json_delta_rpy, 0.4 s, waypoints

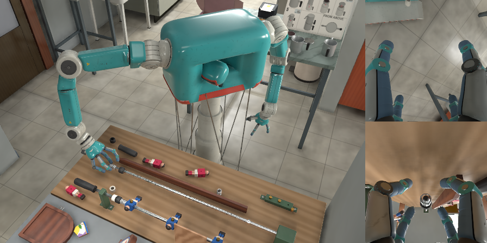R 154 -544 869, 48 47 -74, -13 87 48, 64, tips 0 -38 123, 39 0 123, 0 39 123, -38 0 123. L -70 358 588, -33 -1 -94, -74 -61 27, 126, tips 0 73 123, 73 0 123, 0 -73 123, -73 0 123. Base. Camera 1123 -531 2032, -67 23 -70, 34 94 -1

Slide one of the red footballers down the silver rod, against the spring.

{"right": {"position": {"x": 10.0, "y": -50.1, "z": 58.8}, "rotation": {"roll": -8.3, "pitch": 5.4, "yaw": -2.8}, "grip": 0.50, "thumb": {"thumb_x": 0.0, "thumb_y": 0.2, "thumb_z": 0.0}, "index": {"index_x": -0.1, "index_y": 0.0, "index_z": 0.0}, "middle": {"middle_x": 0.0, "middle_y": -0.3, "middle_z": 0.0}, "ring": {"ring_x": -0.2, "ring_y": 0.0, "ring_z": 0.0}}, "left": {"position": {"x": 0.0, "y": 0.2, "z": -0.1}}, "base": {"forward": -0.2, "left": 0.0, "turn_left": 0.0}}
